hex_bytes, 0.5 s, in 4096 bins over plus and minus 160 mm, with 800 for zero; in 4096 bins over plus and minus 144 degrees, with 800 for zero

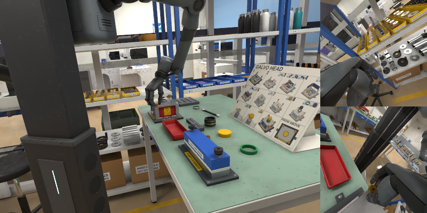R -44 270 1018, 0 100 1, -76 1 -65, 27, tips 16 25 124, 25 68 124, 6 68 124, -13 41 66. L -591 289 1116, 1 100 0, 46 -1 -89, 12, tips 16 -32 123, 25 -61 124, 6 -61 125, -13 -40 67. Base. Camera 377, -2 28 96, 100 8 0

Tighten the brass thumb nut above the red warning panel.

7FB7F07F77FA7FB503B9F8008008008008008008008008008037FB80F800800800800800800DEF800800800800800800800800800800800800800800800
